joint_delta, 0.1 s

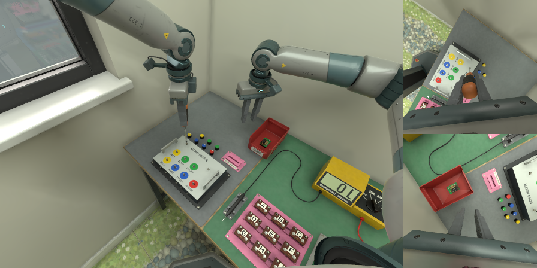R joints 84 51 -87 102 -94 89 -128, 605 -312 123, 0 0 -100, 1 100 0, 30. L joints 125 -4 -136 91 -45 51 139, 585 -52 191, 0 0 -100, 97 -25 0, 29. Torso joints 707. Base. Head -12 49. Camera 133 -19 629, 64 -13 -76, -21 -98 0

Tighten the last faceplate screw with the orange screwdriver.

R500501500501500500500500 L499499498497502500532471 B500500500 E500500
